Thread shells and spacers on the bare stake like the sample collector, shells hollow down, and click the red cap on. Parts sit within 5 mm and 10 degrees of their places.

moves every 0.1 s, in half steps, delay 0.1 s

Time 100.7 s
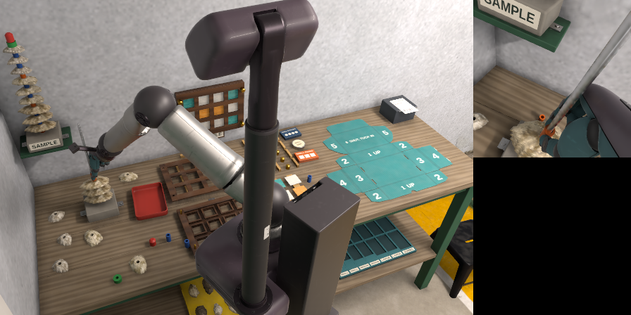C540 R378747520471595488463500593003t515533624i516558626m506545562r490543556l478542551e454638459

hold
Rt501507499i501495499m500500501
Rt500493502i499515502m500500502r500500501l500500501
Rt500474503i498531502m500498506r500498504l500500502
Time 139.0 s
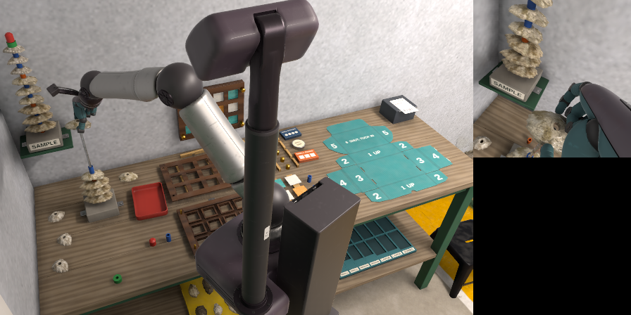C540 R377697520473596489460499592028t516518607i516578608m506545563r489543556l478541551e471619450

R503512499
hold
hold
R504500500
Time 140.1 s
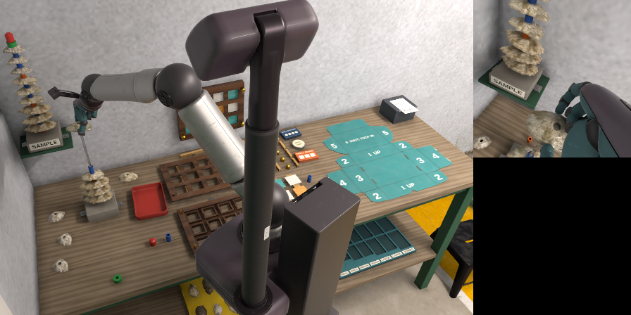C540 R377701520473596489461499592028t516518607i516578608m506545563r489543556l478541551e469620451

R503646499
R504650500
R504646500
R504626500
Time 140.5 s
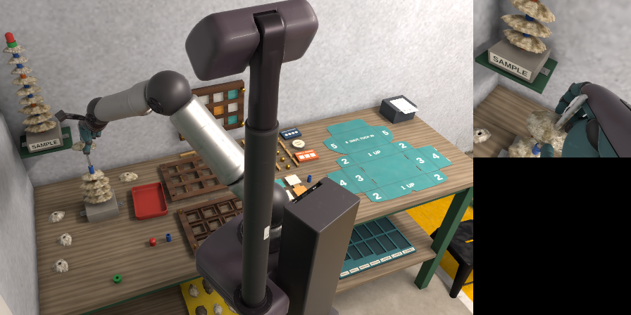C540 R377723520473596489460500592028t516518607i516578608m506545563r489543556l478541551e461628454

R504602500
R504568500
R504542500
R503520499
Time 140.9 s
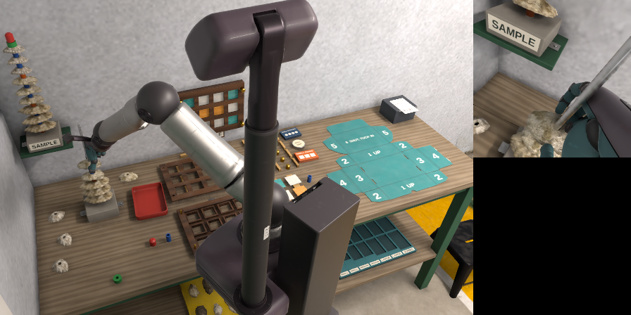C540 R377739520473596489460500592028t516518607i516578608m506545563r489543556l478541551e456635456

R503508499
hold
hold
R504498500500492500500
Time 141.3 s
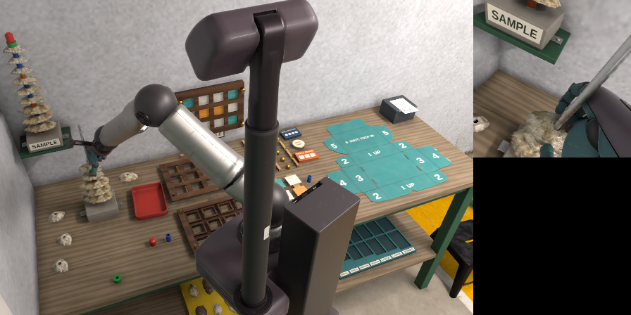C540 R377741520473596489461500592028t516518607i516578608m506545563r489543556l478541551e455635456

R504498500498486499500
R504498502499484502500
hold
hold
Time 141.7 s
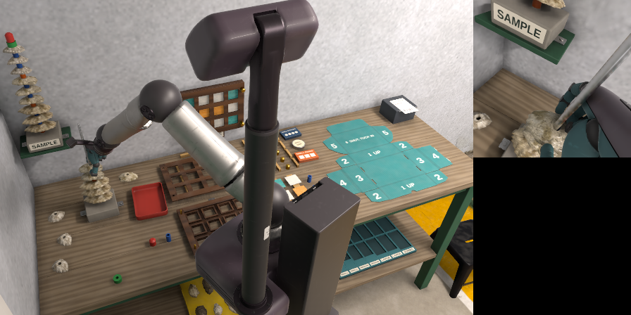C540 R378741520474596487455500589028t516518607i516578608m506545563r489543556l478541551e458635461

R501498498500498500500
R503498499
hold
Rt499511497i502488496
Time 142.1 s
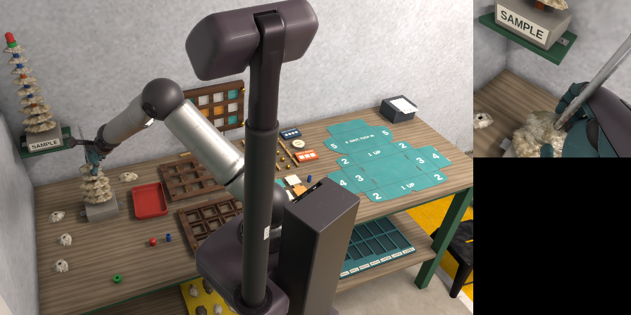C540 R377741520474596487454500589028t516518607i516578608m506545563r489543556l478541551e459635462

Rt500509501i501493503m500500501
Rt500501511i499502513m500499503r500500501
Rt498486517i498523515m500498507r501498503l501500501
Rt500472513i499532509m500498508r500499505l501498505
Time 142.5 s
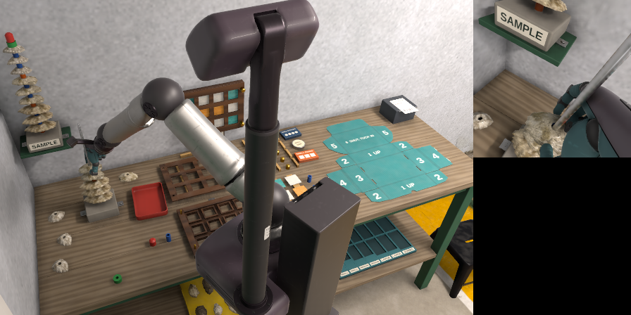C540 R377740520474596487454500589033t516516618i515585622m506544566r490542557l478541551e459634462

Rt499473505i500520502m500499508r500498508l500499505
Rt502483499m500501505r500499506l500499504
Rt500493499i500499501m500500502r500499505
Rm500501502r500500502l500500502
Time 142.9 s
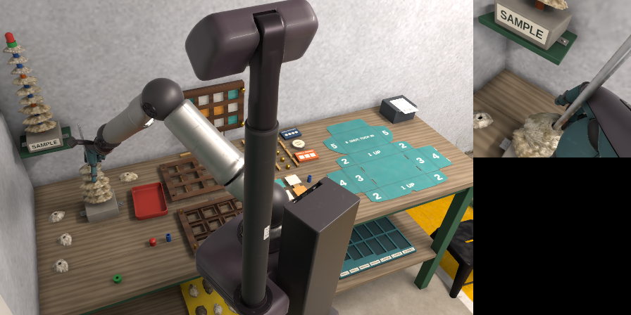C540 R377741520474596487454500589069t516489623i515602625m506543573r490540565l478540556e459635462

hold
Rt500499500
R508496502l501500501
R526490511l501500501
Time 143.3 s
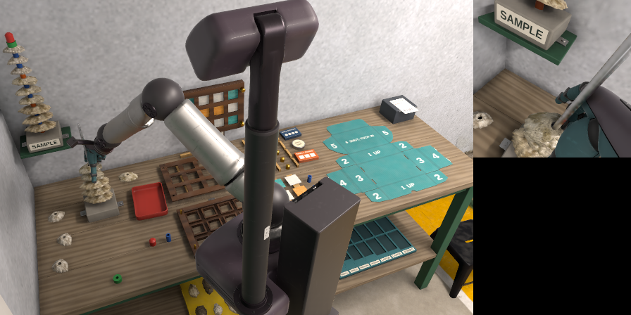C540 R377741520474596487454500589072t515487623i515606623m506544574r490540566l478540558e459634462

R550482525500498500500
R583478539499494502500
R610484544499492502500t499509501i500485502l500499501
R629506533499490502500t499512501i500482502
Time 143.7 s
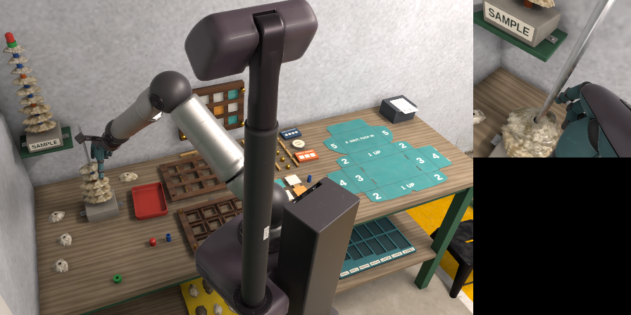C540 R387739525474596486452500588069t515489623i515602624m506544575r490540566l479540559e467630468

R634530509500488500500t500514501i500484501
R628552472500486500500t500510500i500488500
R618566443500486500500t500507500i500488500
R610568418499488502500t500505500i500488500
